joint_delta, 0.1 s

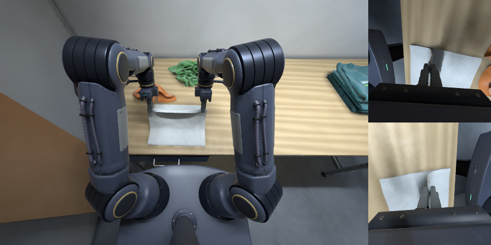R joints -36 50 -33 84 10 79 -83, 438 -93 925, -40 0 -92, -92 0 40, 4. L joints -30 46 -35 87 6 78 -90, 440 165 926, -39 0 -92, 92 -1 -39, 4. Torso joints 500. Base. Head 0 60. Camera 40 0 1496, 49 0 -87, 0 -100 0

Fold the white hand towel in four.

R540552514434508537491496 L538556515431511538492496 B500500500 E500499
